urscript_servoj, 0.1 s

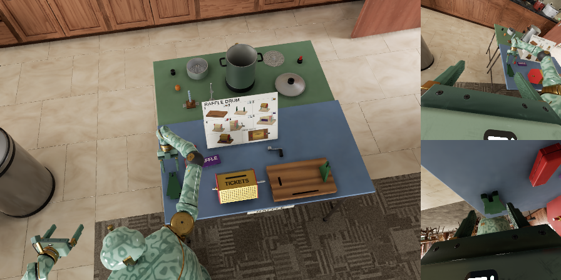R joints 112 62 -119 63 -100 134 -13, 456 -450 49, -53 44 -72, -64 -77 0, 68. L joints 112 42 -32 127 -116 103 14, 420 90 444, 50 -72 -48, -77 -63 14, 110. Torso joints 173. Base. Camera -273 -67 1758, 35 -34 -87, -74 -67 -4
servoj([1.9566, 1.0755, -2.0716, 1.0947, -1.7378, 2.3349, -0.2238]) # right
rq_move(97) # right
servoj([1.9635, 0.7265, -0.5535, 2.2240, -2.0174, 1.8036, 0.2494]) # left
rq_move(0) # left
set_torso([0.173])
set_base([0.000, 0.000, 0.0000])

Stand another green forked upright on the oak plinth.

servoj([1.9158, 1.0930, -2.0489, 1.1263, -1.7201, 2.2749, -0.1756]) # right
set_base([0.000, 0.000, 0.0002])
